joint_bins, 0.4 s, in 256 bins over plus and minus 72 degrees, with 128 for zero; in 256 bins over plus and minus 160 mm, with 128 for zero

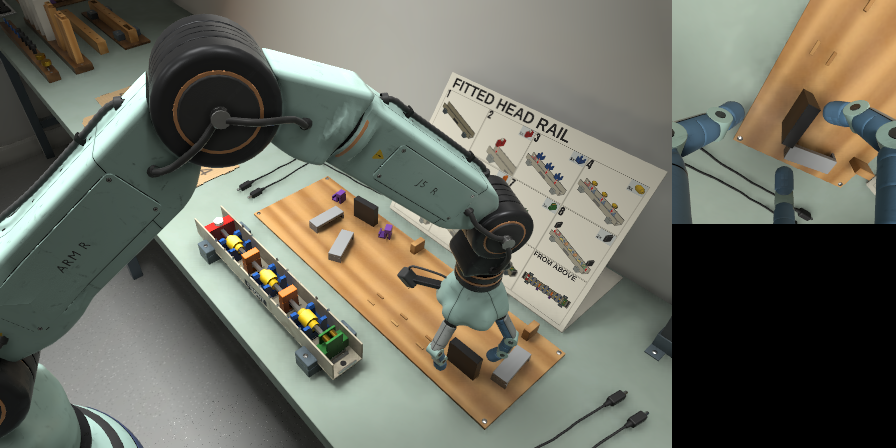R joints 36 36 88 7 49 -28, 431 -332 80, 0 0 -100, 98 -21 0, 73, tips 0 -44 147, 38 22 147, -38 22 147. Torso joints 252. Base. Camera -44 -484 752, 57 46 -67, 61 -79 -2

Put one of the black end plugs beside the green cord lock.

127 131 129 127 124 127 131 128 128 128 128 128 128 128 128 128 128 128 128 128
